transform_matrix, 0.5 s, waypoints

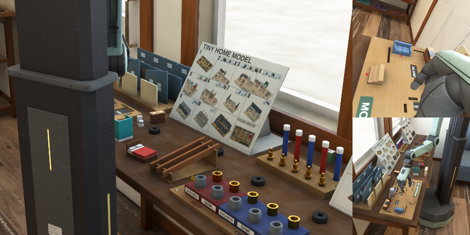R 440 398 57, -15 14 -98, 75 66 -2, 43, tips 19 14 149, 20 98 150, 8 53 90, -13 49 79. Base. Camera -1121 -893 721, 81 46 -36, 50 -87 2
matrix: -0.641 0.752 -0.153 0.440 0.739 0.658 0.141 0.398 0.207 -0.022 -0.978 0.057; gripper: 0.043; thumb: 0.019 0.014 0.149; index: 0.020 0.098 0.150; middle: 0.008 0.053 0.090; ring: -0.013 0.049 0.079
base: 0.000 0.000 0.000

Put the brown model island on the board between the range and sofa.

matrix: -0.147 0.989 -0.014 0.459 0.983 0.148 0.108 0.265 0.109 0.002 -0.994 0.059; thumb: 0.019 0.013 0.149; index: 0.020 0.099 0.150
